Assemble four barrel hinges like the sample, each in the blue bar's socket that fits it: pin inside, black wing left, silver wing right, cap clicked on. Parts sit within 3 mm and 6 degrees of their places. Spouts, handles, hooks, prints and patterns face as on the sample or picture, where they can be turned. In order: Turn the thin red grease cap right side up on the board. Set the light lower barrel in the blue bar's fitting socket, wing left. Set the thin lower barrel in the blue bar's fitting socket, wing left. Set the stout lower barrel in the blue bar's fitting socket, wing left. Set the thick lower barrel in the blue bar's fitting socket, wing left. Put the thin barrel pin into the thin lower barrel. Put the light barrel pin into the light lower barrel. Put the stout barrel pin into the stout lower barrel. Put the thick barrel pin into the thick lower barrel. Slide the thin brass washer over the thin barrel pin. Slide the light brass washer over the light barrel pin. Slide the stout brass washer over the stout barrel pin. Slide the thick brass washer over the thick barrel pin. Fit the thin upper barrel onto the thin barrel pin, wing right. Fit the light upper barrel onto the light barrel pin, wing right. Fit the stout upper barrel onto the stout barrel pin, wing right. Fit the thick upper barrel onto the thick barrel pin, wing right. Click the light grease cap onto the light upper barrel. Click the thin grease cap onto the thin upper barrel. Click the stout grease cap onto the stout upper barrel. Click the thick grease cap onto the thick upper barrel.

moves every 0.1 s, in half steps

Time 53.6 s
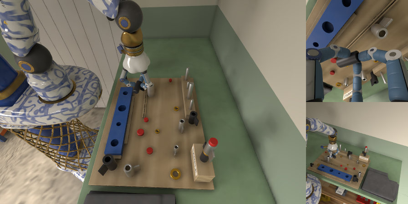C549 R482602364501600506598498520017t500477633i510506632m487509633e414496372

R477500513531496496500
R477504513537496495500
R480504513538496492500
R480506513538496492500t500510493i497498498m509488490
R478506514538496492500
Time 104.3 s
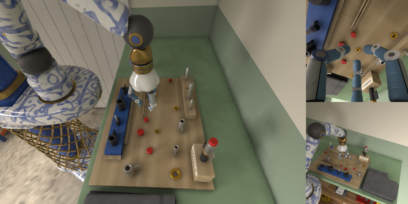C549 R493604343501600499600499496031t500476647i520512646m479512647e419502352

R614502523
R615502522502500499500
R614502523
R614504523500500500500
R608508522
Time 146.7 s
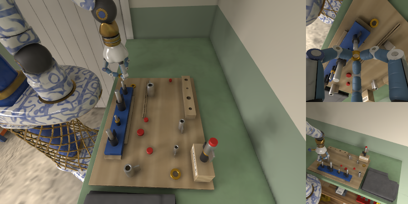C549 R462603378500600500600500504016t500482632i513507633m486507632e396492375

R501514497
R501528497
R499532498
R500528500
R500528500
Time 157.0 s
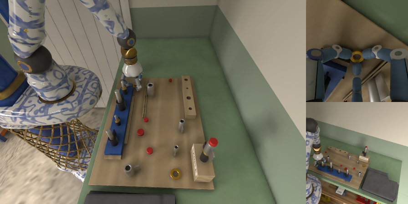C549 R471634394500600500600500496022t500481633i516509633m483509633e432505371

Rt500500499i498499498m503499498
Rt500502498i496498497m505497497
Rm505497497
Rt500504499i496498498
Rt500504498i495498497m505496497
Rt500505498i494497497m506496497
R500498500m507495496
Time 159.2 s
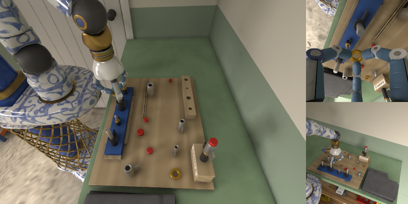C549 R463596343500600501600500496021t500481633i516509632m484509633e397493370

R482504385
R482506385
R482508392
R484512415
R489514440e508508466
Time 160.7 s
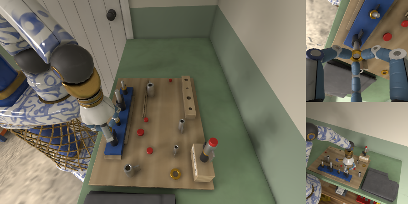C549 R460606315500600500600500496021t500481633i516509633m483507633e405496354

R500526500
R500534500t500506496i493496495m508496495
R500540500
R500540500
R500536500
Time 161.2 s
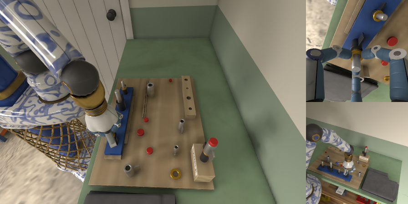C549 R460616315500600500600500496021t500481633i516509633m483507633e409499350

R500530500
R500518500
hold
Ri492495495m509497495
Rt500507496i491495494m510496494
Rt500506496i493496495m508497495
R500500500t500502499i497498499m503499499
R500498500t500499500i501500500m499500500
Rt500498500i501501500m499501500
Rt500497500i502501500m498501500
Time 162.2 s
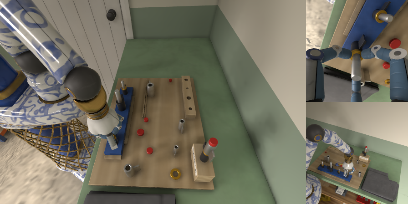C549 R460619315500600500600500496022t500480633i516509633m483508633e411500348

Rt500495500i505503500m495504500
R500496500t500490500i510506500m491506500
R500480500t500491500i510506500m491507500
R502458499m494505500
R508434497i503502500
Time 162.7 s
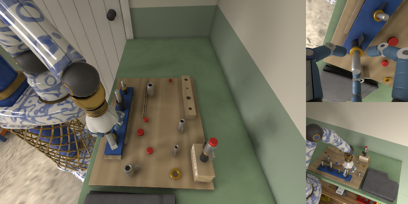C549 R460614315500600500600500496045t500469633i526515633m474514633e409498350

R522422490
R552442473
R582470458
R597492450
R599498451
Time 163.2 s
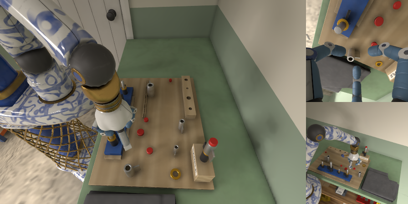C549 R475602308499600500600501496047t500469633i527515633m473515633e415502346

R598502452
R599508451
R598520452
R592536454
R582556458
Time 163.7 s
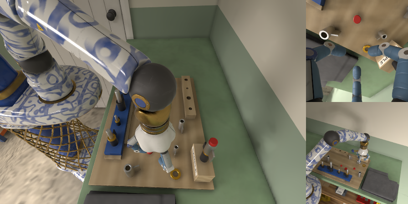C549 R500606296499600500600501496047t500469633i527515633m473515633e434519334

R569574464
R551590476
R533598485
R516582492
R507558496
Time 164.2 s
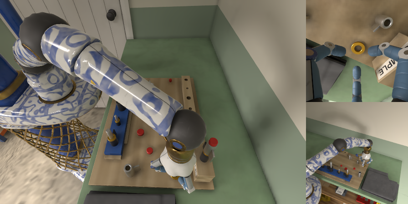C549 R512627290499600500600501496047t500469633i527515633m473515633e446537328

R502530499
hold
hold
hold
R500510500t500504500i495498500m505498500
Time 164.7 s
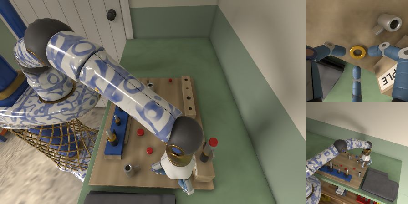C549 R513631290500600500600500496047t500469633i527515633m473515633e447539327

R503520501
R503520501i495498500m504498500
R502512499t500506500i496497500m504497500
R500506500i496497500m504497500
Ri496497500m504497500
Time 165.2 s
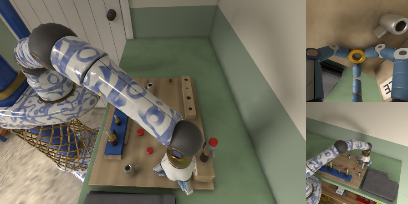C549 R513634290500600500600500496032t500476633i521512633m479512633e447541327

Rt500503500i495497500m505497500
Rt500499500i499500500m505498500
Rt500500499i498499498m502499498
Rt500502498i495497496m505498496
Ri495497497
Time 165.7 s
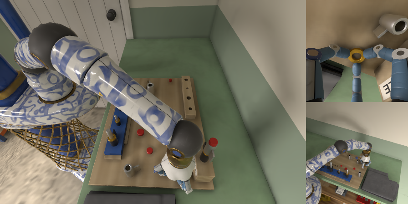C549 R513634290500600500600500496027t500477632i519511632m482510632e447541327

Rt500503499i494497498m505498498
R500496500t500504499m505497498
R498480501t500504498i493496497m506496497
R497458502t500505498i492496496
R489430512t500505497i491496495m507495495
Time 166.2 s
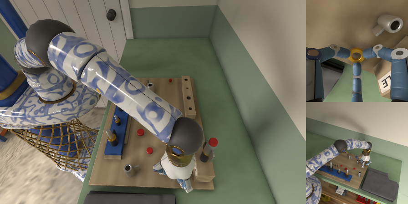C549 R513630290500600500600500496027t500477632i518510633m482510632e447539327

R480410525
R468410543t500506497m508495495e457422526
R457418558t500507496i490495493m509494494
R447432569t500508496i489494493m510494494
R444442575i488494492m511493493
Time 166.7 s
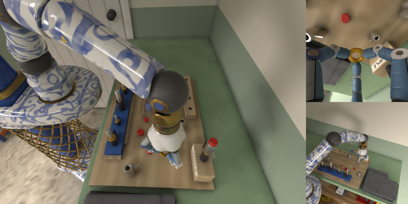C549 R504609301501600499600499496027t500477633i518510633m482510632e435518336

R439452581
R438462584t500508495
R436468585
R435472586
R434476589
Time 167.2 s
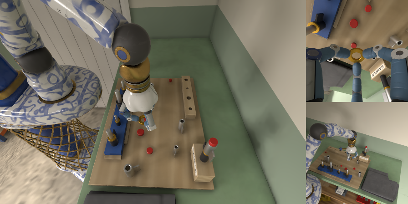C549 R487599322501600499600499496027t500477633i518510633m482510633e419501351

R434478589
R435478586
R433478587
R436482588
R438486584
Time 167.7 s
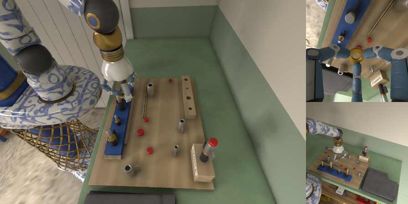C549 R470594345501600499600499496027t500477633i518510633m482510633e401493368

R452494565
R467502544
R484504523
Rt500507496i489496494m508494495
Rt500506497i491497495m507494496
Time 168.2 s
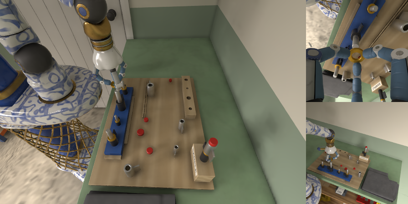C549 R462594355500600499600500496027t500477633i518510633m482510633e393492374

hold
R500502500
R498514501
R497528499
R497534499
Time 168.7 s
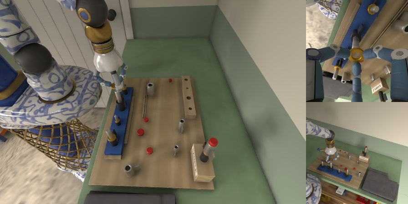C549 R461597355500600500600500496027t500477633i518511633m482510633e394492373

R499534498
R500530500
R500526500
R500532500
R500540500
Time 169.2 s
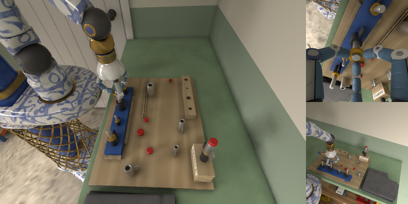C549 R461605355500600500600500496027t500477633i517511633m482509633e399493370

R500544500
R500542500t500506496i492494494m508495494
R500540500t500507496i491493494m509495494
R500534500i492494495m508496495
R500520500t500506496
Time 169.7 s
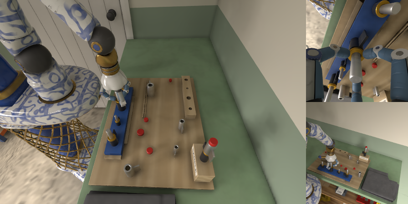C549 R461616355500600500600500496027t500477633i518511633m482509633e406495365

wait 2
Rt500507496i491494494m509495495
R500500500t500503499i495497498m504498498
Rt500500501i500500501m500500501
Rt500499500i501501500m499501500
Rt500498500i502501500m498501500
Rt500497500i503502500m497502500
R499496498t500496500i505503500m495503500
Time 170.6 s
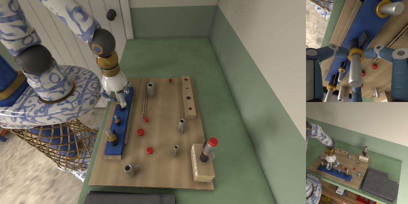C549 R461617355500600500600500496031t500474633i520512633m480511633e407495365

R500482500t500495500i506503500m494504500
R500464500t500497500
R498438501
R502418499500498500500
R511416491500488500500
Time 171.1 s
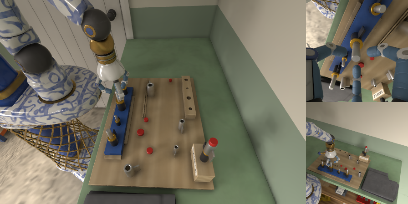C549 R462602355501600499600499497042t500471633i525515633m475514633e398493370

R520428480501480502500
R527458475501472502500
R525486476501472502500
R516502485500482500500
hold
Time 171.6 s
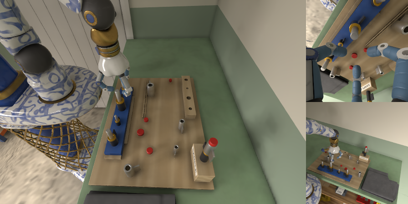C549 R467595350500600500599500516042t500471633i525515633m475514633e399493370

R500500500
hold
hold
Rt500494505i505503505m495504505
Rt500479513i520511513m481512513
Rt500460515i531518515m469518515
